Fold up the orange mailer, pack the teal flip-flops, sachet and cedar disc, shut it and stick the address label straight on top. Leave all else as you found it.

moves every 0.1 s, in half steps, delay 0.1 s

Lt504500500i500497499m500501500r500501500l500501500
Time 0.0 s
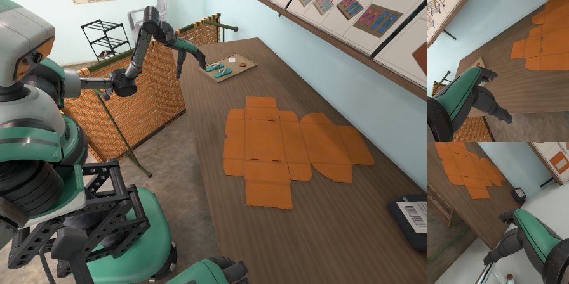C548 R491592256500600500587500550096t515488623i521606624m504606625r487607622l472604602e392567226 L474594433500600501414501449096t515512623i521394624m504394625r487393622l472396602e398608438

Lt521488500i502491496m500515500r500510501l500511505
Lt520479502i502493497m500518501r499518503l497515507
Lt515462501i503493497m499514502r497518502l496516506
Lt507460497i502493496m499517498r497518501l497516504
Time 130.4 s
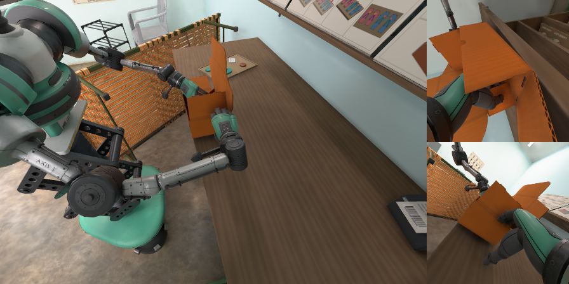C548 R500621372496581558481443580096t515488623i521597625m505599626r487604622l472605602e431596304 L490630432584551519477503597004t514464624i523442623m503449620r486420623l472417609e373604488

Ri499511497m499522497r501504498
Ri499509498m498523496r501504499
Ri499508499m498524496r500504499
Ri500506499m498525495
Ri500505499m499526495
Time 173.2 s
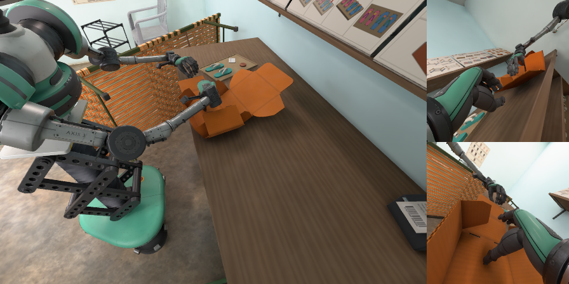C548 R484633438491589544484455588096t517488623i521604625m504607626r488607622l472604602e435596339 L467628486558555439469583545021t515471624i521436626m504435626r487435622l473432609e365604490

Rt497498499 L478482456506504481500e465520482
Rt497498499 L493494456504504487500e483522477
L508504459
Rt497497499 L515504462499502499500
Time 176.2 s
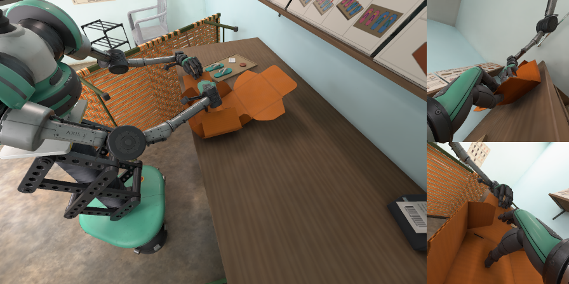C548 R484633438492589544483455588096t512485621i521604625m504607626r488607622l472604602e435596339 L474622472551550430488585552000t515463624i521449626m504449625r487450622l472451609e377606485

R493466481486514509500t503500500
R487458467470524516500t499503503e521476441
R482462460463528520500t497504503e527462446
R484468464462530522500e524458465
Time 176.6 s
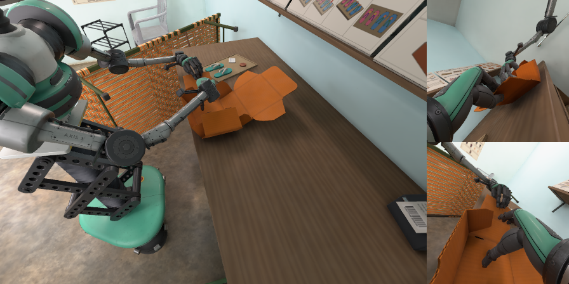C548 R482627433489593534495465593096t518485621i521604625m504607626r488607622l472604602e438594331 L474622472551550430488585552000t515463624i521449626m504449625r487450622l472451609e377606485

R486474468460530521500
R486478468460532521500
R486482471463536518500
R487486475465538515500
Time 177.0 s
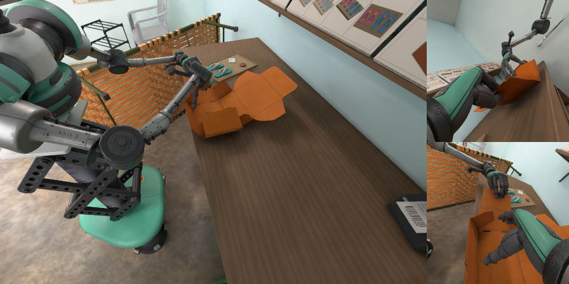C548 R479622425479597510520494598096t515488623i521604625m504607626r488607622l472604602e442585325 L474623472551550430488585552000t515463624i521449626m504449625r487450622l472451609e377606485

R486490477467540513500
R486494477469544510500
R486498477472546504500
R487504478475546501500
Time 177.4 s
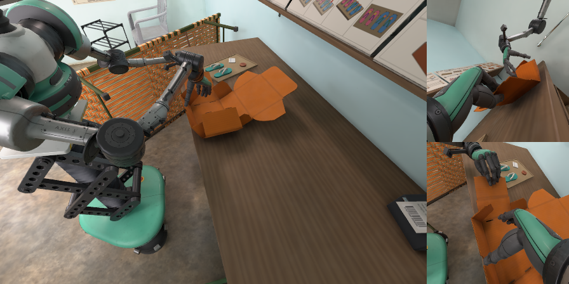C548 R475619419470595494548520585096t515488623i521604625m504607626r488607622l472604602e444579325 L474623472551550430488585552000t515463624i521449626m504449625r487450622l472451609e377606485

R487512478477548498500
R487518478478548494500
R490530472481546491500
R494542471484540491500e500504494
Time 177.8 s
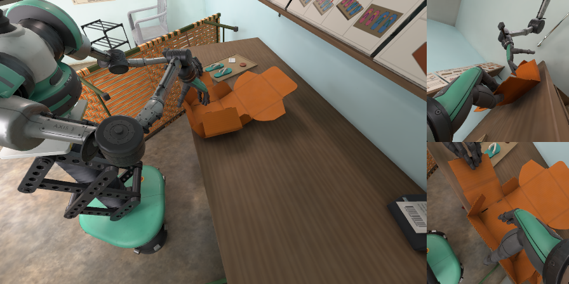C548 R473622414468594488575533558096t515488623i521604625m504607626r488607622l472604602e445578324 L474623472551550430488585552000t515463624i521449626m504449624r487450622l472451609e377606485

R498546482490524493500 Lt499488496i500506498
R500544494
R499536499
R499528499499500501500
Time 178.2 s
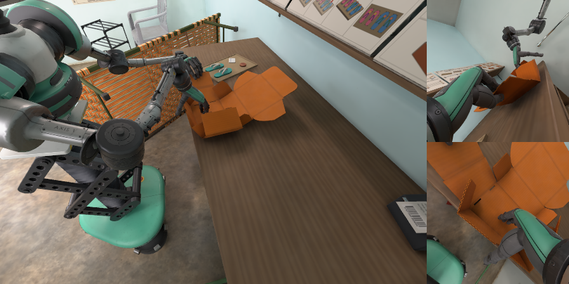C548 R472631410470595486586532540096t515488623i521604625m504607626r488607622l472604602e444580323 L474622472551550430488585552000t515463624i521449626m504449625r487450622l472451609e377606485

R500520500
R499520499
hold
R496516499499500504500
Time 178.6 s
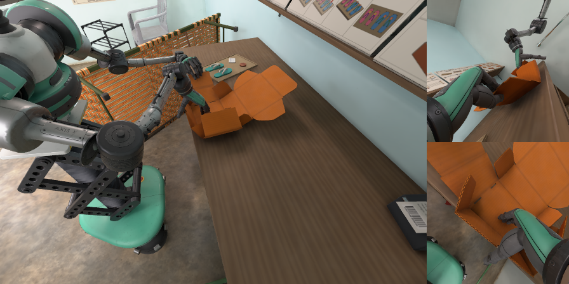C548 R472634410472595487586531540096t515488623i521604625m504604625r488607622l472604602e444581323 L474622472551550430488585552000t515463624i521449626m504449625r487450622l472451609e377606485

R496516499m500504500
hold
Rm500506501
hold
Rm501507501
hold
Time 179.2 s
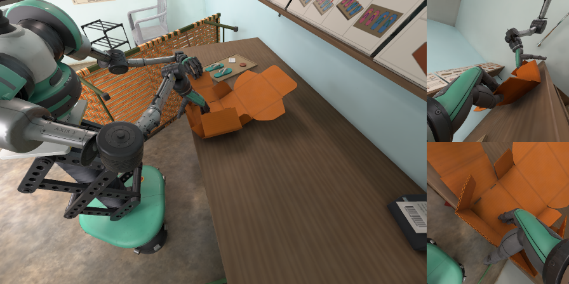C548 R472634410473595487587530540096t515488623i521604625m503603625r488607622l472604602e444582323 L474622472551550430488585552000t515463624i521449626m504449625r487450622l472451609e377606485

Rm501508500
Rm501509500
hold
Rm501510500
hold
Rm502511500
L503494497504498501500t500493498i500503499r501501500
Rm502512499 L505474486514492505500t500499500i500501500m500501500r500501500e463494520
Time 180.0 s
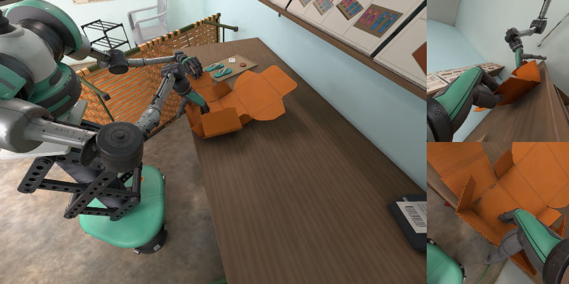C548 R472634410473596488587530540096t515488623i521604625m504604626r488607622l472604602e444582323 L474622472551550430488584552000t515463624i521449626m504449624r487450622l472451609e377606485

L510460474523488507500t500501500i500499500m500499500r500499500l500499500e452486529
Rm502513498 L512454465530492508500t500501499i500498500m500498500r500498500l500498500
L513456461533496508500t500501499i500497500m500497500r500497500l500498500
Rm502513498 L518458457536498511500t500502499i500496500m500496500r500497500l500498500
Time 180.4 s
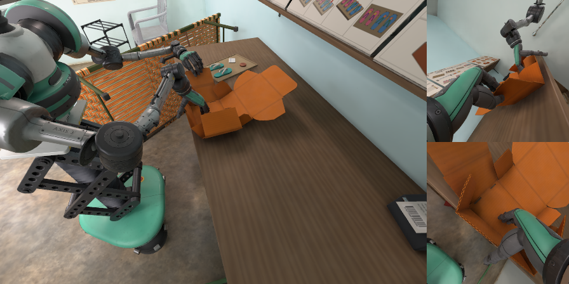C548 R472634410473596487587530539096t515488623i521604625m504605626r488607622l472604602e444581323 L475614466552565445481572567003t515466624i522448626m504447624r487448622l472449609e370603490

L519460449537500512500t500506500i500490500m500492500r500492499l500489500
L521462444539502513500t500506500i500490500r500492499
Rm502514497 L522468439540500512500t500505500i500493500m500495501r500492500l500493500
L522474437540500512500l501495500
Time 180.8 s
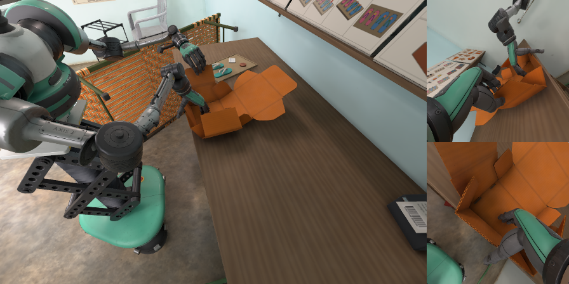C548 R472634410473596487587530539096t515488623i521604625m504605626r488607622l472604602e444581323 L479607455545583466475548584019t515473624i522438626m504440624r487440621l472439609e372595496

L522480437539500511500t501500500i499500500
Rm502514497 L522486437539500511500m500499500
L522494437537500512500t501498500r501500500l500499500
Rm502515497 L522500439536500511500t501497500
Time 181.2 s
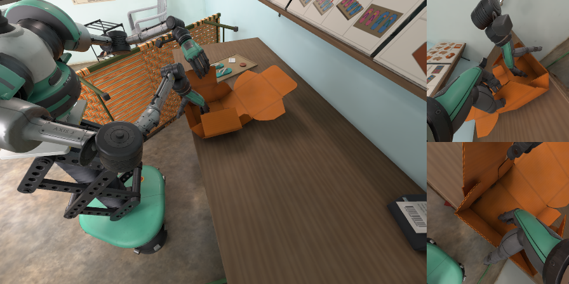C548 R472634410473595487587530539096t515488623i521604625m504605625r488607622l472604602e444581323 L482604443538592493472519594022t515475624i521437626m504438625r487437622l473436609e384588496

L520504445533502508500t501496500
L516506452529502507500
L514508464523500507500t500496500
Rm502515497 L509504481t500496499
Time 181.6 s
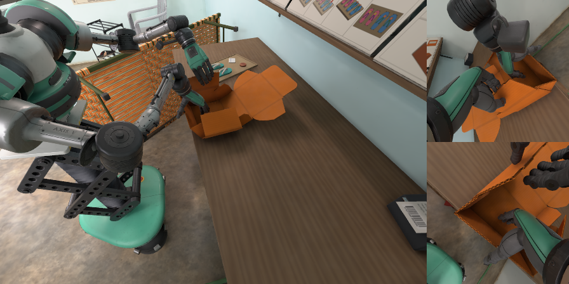C548 R472634410473595487587530539096t515488623i521604625m504605625r488607622l472604602e444581323 L486605432532594515472494596021t515473625i521438626m504438625r488437622l473436609e398584489

Rm502516497 Lt500496499
Lt500496499
hold
hold
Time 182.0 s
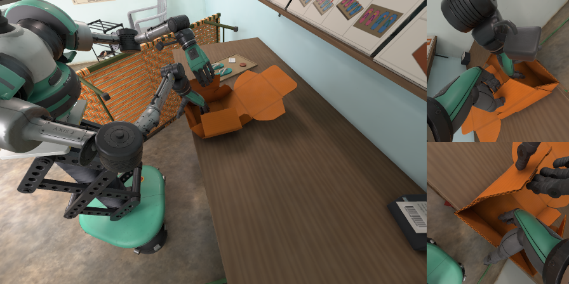C548 R472634410473595487587530539096t515488623i521604625m504606625r488607622l472604602e444581323 L486605431531593518472491595019t515471624i521438626m504438625r488437622l473436609e401583487

hold
L504504501
Rm502517497
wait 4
Lt500499500
hold
Rm501517497
hold
Lt500499499
R501518499
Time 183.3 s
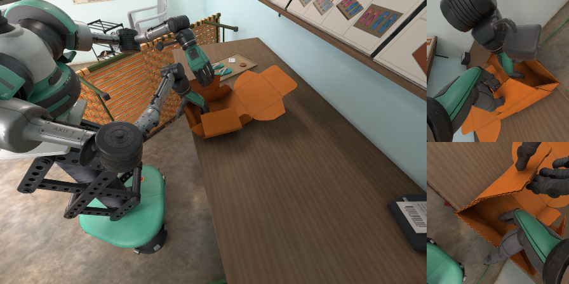C548 R472634410473595487587530539096t515488623i521604625m504606625r488607622l472604602e444581323 L486605431531593518472491596018t515471624i521438626m504438625r488437622l473436609e401583487

hold
R503518500t500507502i500498501m501508499r500498500l500498501 Lt500503500i500497500m500496500r500496500l500496500
R507520507t500513502i500492501m500495500r500492500l500494503 L503500505491500498500t500510500i500491500m500491500r500491500l500491500
R512522514t500516501i500488501m500490500r500489500l500492504 L502496510481500494500t500518500i500486500m500486500r500489500l500486500
R512522514t500504500i500489500m500488500r500489500 L496494531471500493500t500518499i500488500m500489500r500489500l500488500
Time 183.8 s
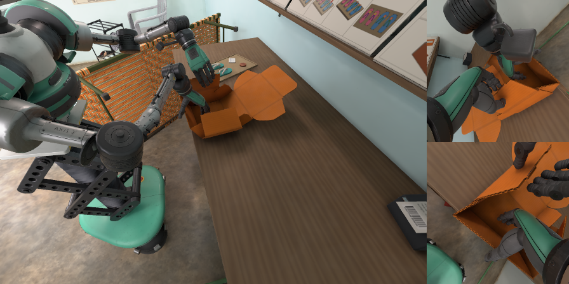C548 R473635410473595487587530539089t514495624i521598626m503600625r488601622l472600604e444581324 L486605431532594514472495596032t515478624i521432626m504431625r488431622l473429610e400584487

R512520511t501498500i500490499m501487500r500489500l501495502 L487494553466500491500t499514499m500493500
R510522509497500506500t502498501i500495500m501492501r500494500l501494503 L485496565464500489500t499508500
R509520508t502520501i500498501m501500500 L484500566461500489500t500503500
R504520504t503539498i500492501m500499500 L484506566461500489500t500495501e433516523
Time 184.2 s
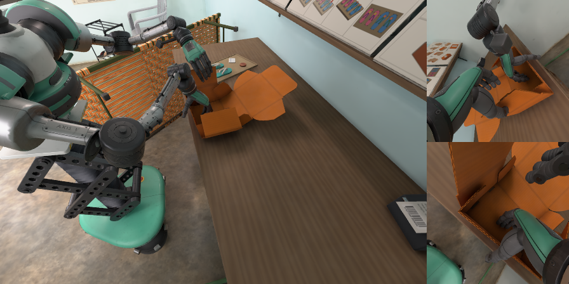C548 R476636413472595488587531539076t514494624i520584625m504586625r488589622l473592608e444582326 L483603441539592490473521594058t514495624i521422626m504422625r488422622l473420610e388588494

R503520503t502532499i501496501m500501500 L484512566463498491500t501492501e439516517
Rt502518498i501493499m500494500r500498500 L485506567466498491500
R497520500t501512497i501489498m500489499r500493500l500494501 L487494566470500492500t500496500
R496518499t501512496i501488498m500488499r500488500l500488501 L485478559477500493500t500498500
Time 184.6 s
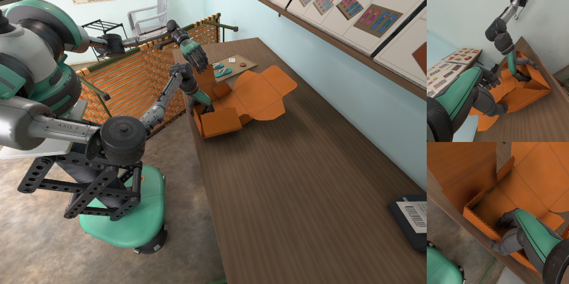C548 R478636413472595488587531539039t516526623i520577625m504583624r488588622l473590609e444581328 L480603454546582467475548584052t515489625i521422626m504422625r488422622l473419610e375591497

Rt501508498i500493499m500492500r500485500l500485500 L490468547486500498500
Rt500502500i500500501m500498500r500488500 L522484509497502503500t500499500
Rt500500501i500501501m500499501r500491500l499493499 L558510466508504510500t500498500
Rt500497501i500503501m500500501 L572538449519506520500t500497500
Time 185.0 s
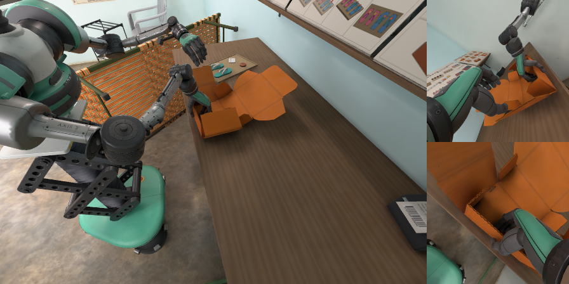C548 R477637413471595487586532539025t516530622i521568624m504572624r488572622l473574609e444582328 L481599459546579460476554581050t515487624i521422626m504422625r488422622l473419610e374592497

Rt500497501i500504501m500501501r500498500 L573552455530508527500
Rt499497501i500505501 L570560461537508531500
Rt499497501m500502501 L569560465540508533500
Ri500506501 L566556468541510532500
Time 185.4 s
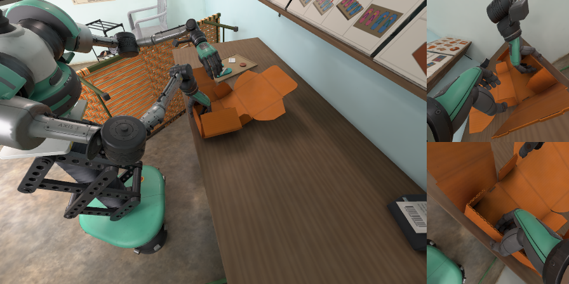C548 R477637413471595487586532539029t515525624i521567624m504571624r488569622l472571609e444582328 L496611451527594477473530591048t515485625i521422626m504422625r488422622l473419610e395588488

Rt500498500 L559552473538508529500
L537546482526504518500
Rt500499500m500503501 L514542494
L500536503
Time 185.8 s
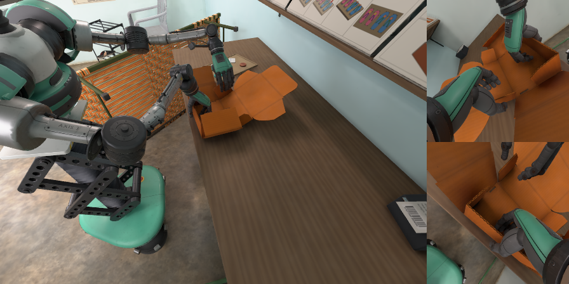C548 R477637413471595487586532540032t515522624i521567624m504571624r488569622l472571609e444582328 L505621446509600497474505596048t515485625i521422626m504422625r488422622l473419610e415578472

Ri500507501 L499528501
L501516501
hold
L501502499
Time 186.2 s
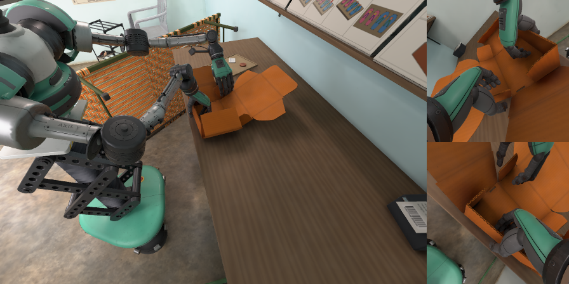C548 R477637413471595487586532539033t515522624i521568624m504571624r488569622l472571609e444582328 L505626447509600498474505596048t515485625i521422626m504422625r488422622l473419610e415579471

hold
Lt501494500i500505500m500505500r500497500l500498500
Lt502479500i501508501m499508502
Lt502478500i501517497m500516495
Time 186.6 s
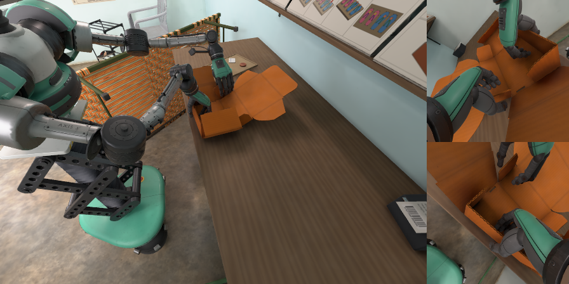C548 R477637413471595487586532539033t515522624i521568624m504572624r488569622l472571609e444582328 L505626447509600498474505596042t516481625i521425626m504425625r488421622l473418610e415580471

Lt502480498i501517496m500516494
Lt502483497i500516495m501516493
Lt502480494i499515494m501514492
Lt502479491i498515492m501514491
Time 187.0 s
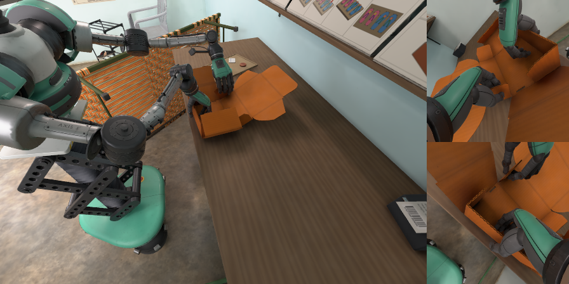C548 R477637413471595487586532539033t515522624i521568624m504572624r488569622l472571609e444582328 L505626447509600498474505596000t518458624i522443622m504444620r488419622l473418610e415580471

Lt501480491i498515492m501513490
Lt500482492i499515492m500513491
Lt499482492
hold
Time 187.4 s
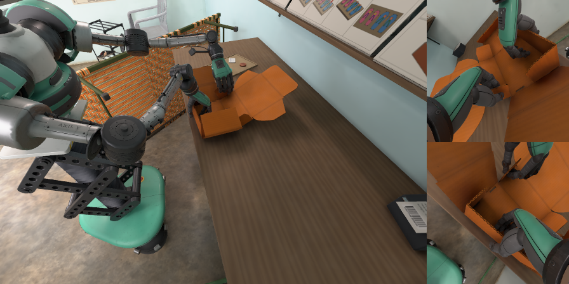C548 R477637413471595487586532539033t515522624i521568624m504572624r488569622l472571609e444582328 L505626447509600498474504596000t517460624i520447620m505447617r488419622l473418610e415580471

Lt498480491
hold
hold
L499500499502502491500
L496498496505502483500
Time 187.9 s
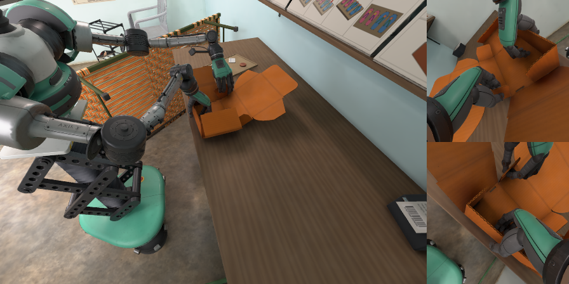C548 R477637413471595487586532539033t515522624i521568624m504572624r488569622l472571609e444582328 L505626447509600498474504596000t516461624i521448620m506448617r488419622l473418610e415580471

L490498496504500477500
L486500495506500476500e450526547
L481502494507500471500e446524548
L478502491508500470500
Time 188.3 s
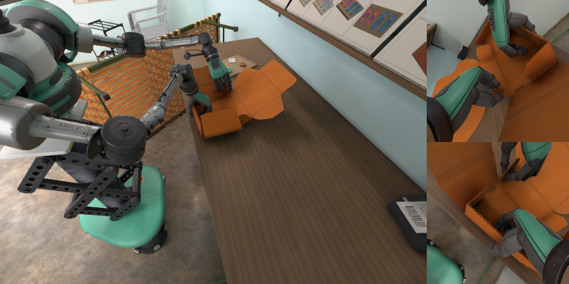C548 R477637413471595487586532539033t515522624i520568624m504572624r488569622l472571609e444582328 L503626446524597503475504597000t516461624i521448620m506448617r488419622l473418610e407585479

L477504493508500467500
L477506493508500467500
L477506493508502467500
L478508491508502467500
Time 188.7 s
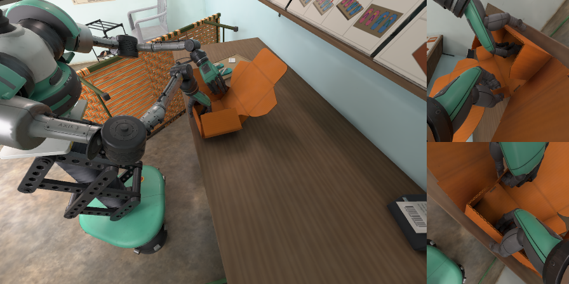C548 R477637413471595487586532539033t515522624i520568624m504572624r488569622l472571609e444582328 L499627445547588509476503597000t516461624i521448620m506448617r488419622l473418610e394590488

L480510493510500468500
L480512493508500470500
L481512494507502471500
L481512494508502473500
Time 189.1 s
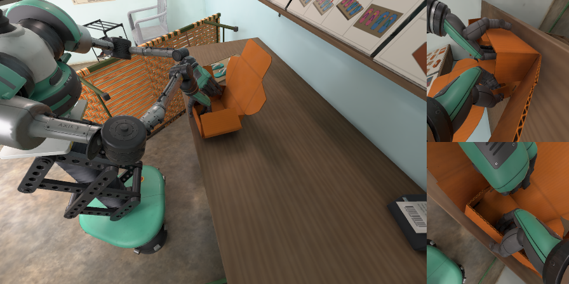C548 R477637413471595487586532539033t515522624i520568624m504572624r488569622l472571609e444582328 L496629444566573515477501597000t516461624i521448620m506448617r488419622l473418610e384593492

L484512494507500474500
L487512494505500480500
L491506495502502489500
hold
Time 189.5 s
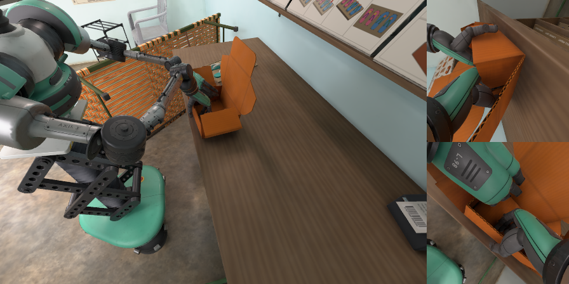C548 R477637413471595487586532539033t515522624i520568624m504571624r488569622l472571609e444582328 L493631443579559518477501597000t516461624i521448620m506448617r488419622l473418610e376596494

L497504497501500499500
hold
hold
L496508496500502497500
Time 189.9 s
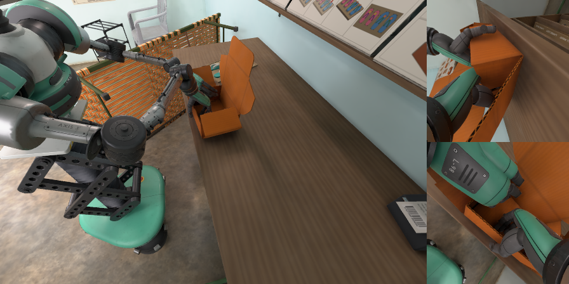C548 R477637413471595487586532539033t515521624i521568624m504571624r488569622l472571609e444582328 L493630443580557518477501597000t516461624i521448620m506448617r488419622l473418610e375596494

L491514495501502496500
L488518492503500494500
L487522494503500494500
L488522495503502494500
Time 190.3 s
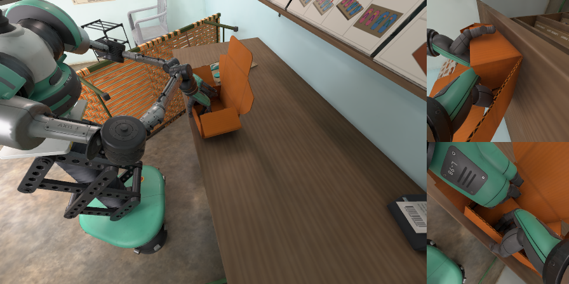C548 R477637413471595487586532539033t515521624i521568624m504571624r488569622l472571609e444582328 L492630443581556519477501597000t516462624i521449620m506448617r488419622l473418610e375597494

hold
L494522497
hold
R503508500
L493524496501502499500
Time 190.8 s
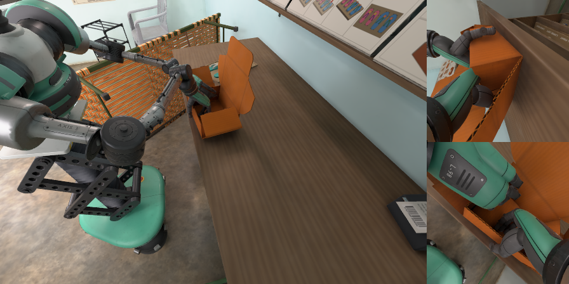C548 R477637413471595487586532540034t515520624i521568624m504571624r488569622l472571609e444582328 L492631442581556518477501597000t516462624i521449620m506449616r488419622l473418610e374597494

L491528498499502504500
L491528498499502507500
L491528498499502507500
L494526497500502503500
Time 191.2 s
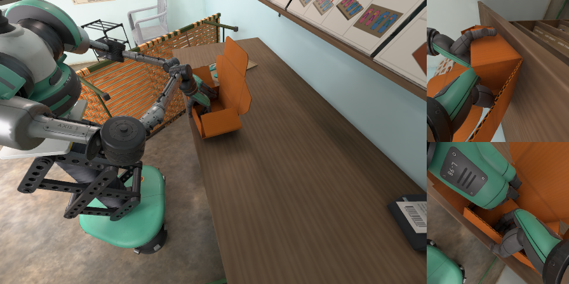C548 R477637413471595487586532539034t515521624i521568624m504571624r488569622l472571609e444582328 L491632442577562517477502597000t514462624i521449620m506449616r488419622l473418610e376596494

hold
hold
R504500498t500501501
R504490496t500493502i500513503m500511503r500509502l500506501
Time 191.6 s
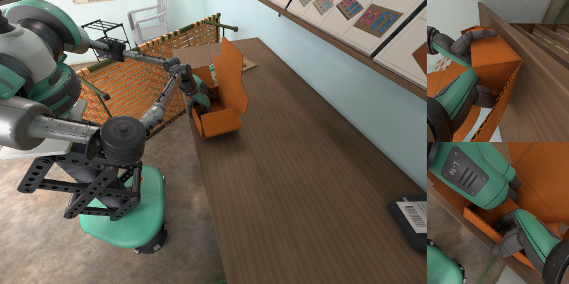C548 R477637413471595487586532539034t515521624i521568624m504571624r488569622l472571609e444582328 L491632442575564517477502597000t514463624i521449620m506449616r488419622l473418610e376596494

R504468490t500478502i500524503m500521503r500521503l499523498
R503448484501498501500t500474499i500531499m500528500r500528501l499526496
R507450474510486495500t500475496i500521498m500524498r500521499l500523493
R511460464519474490500t500486496i500513497m500514498r500518497l501512495e496490427
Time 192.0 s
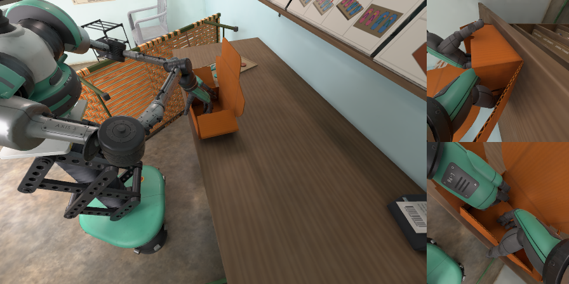C548 R477629410471595488586531541085t515498625i521598626m504598627r488594624l471596606e444580326 L491632442575564516477502597000t513463624i521450619m506449615r488419622l473418610e376596494

R513468458524468492500t500493498r500510498l501506497e490492418 L496522502503500497500
R512468460522464493500m500501500
R512470463522462493500
R512470463522462493500
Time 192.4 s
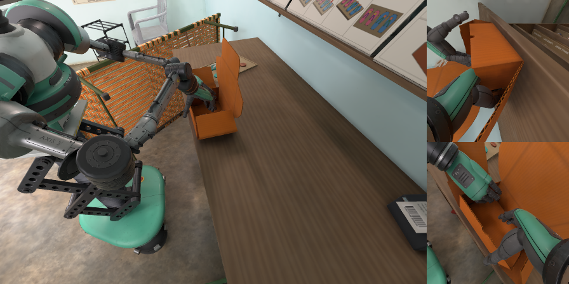C548 R480622402480598498574516566096t515487623i521606624m504606625r488606622l472604602e442578310 L491632441575564517477502597000t513463624i521451619m506449615r488419622l473418610e376596494

R513472461522464493500
R515472460522464493500
R518474459522466493500
R519476458525466493500
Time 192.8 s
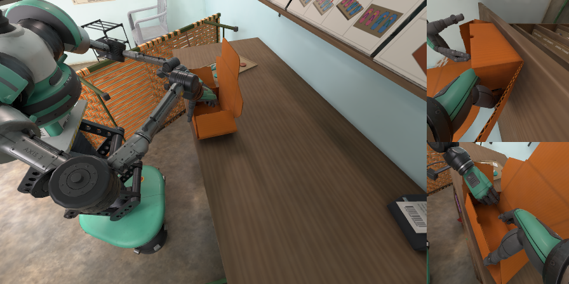C548 R483616394486598510553499585096t515487623i521606624m504606625r488607622l472605602e437578297 L491633442575564516477502597000t513463624i521451619m506449615r488419622l473418610e376596494

R523480456528468490500
R527484457530472487500
R532492459532478486500
R535498461533482484500
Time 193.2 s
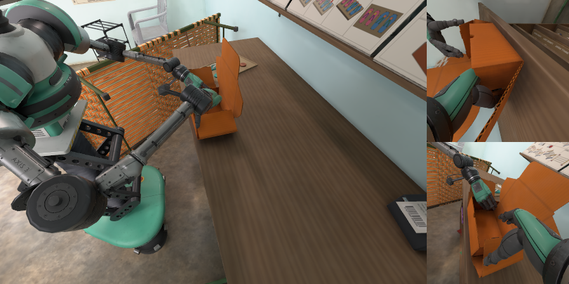C548 R488611385490595528533476591096t515487623i521606624m504606625r488607622l472605602e432580289 L491633442575564516477502597000t513463624i521451619m506449615r488419622l473418610e376596494

R536508465536486484500
R537516471539490484500
R536524478539492484500
R533528484539492481500
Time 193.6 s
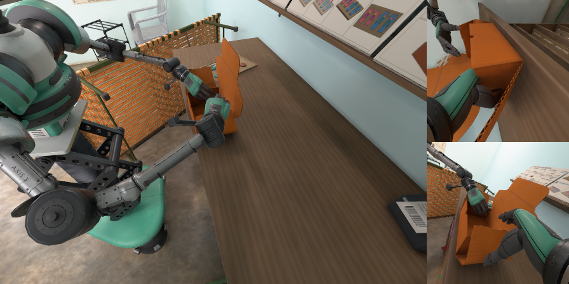C548 R496613378499585553520448583096t515487623i521606624m504606625r488607622l472605602e426588287 L491633442575564517477502597000t513463624i521451619m506449615r488419622l473418610e376596494

R531530493539490481500
R528532498537488482500
R523532504534484483500
R517526508529482483500
